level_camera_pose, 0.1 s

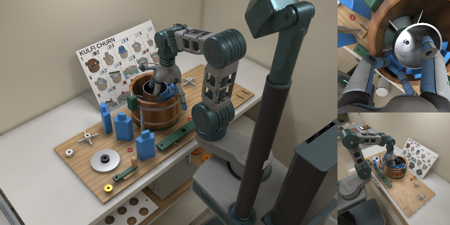R -3 877 1059, 0 100 0, 72 0 69, 29, tips 0 -24 157, 98 0 156, 0 24 157, -97 0 156. Base. Camera 1039, 0 68 74, 100 0 0
R499719515500600500572500569029t500500500i500500500m500500500r500500500 B500500500

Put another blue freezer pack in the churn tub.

R499719515500600500572500569039t500494499i507500496m500506499r492500496
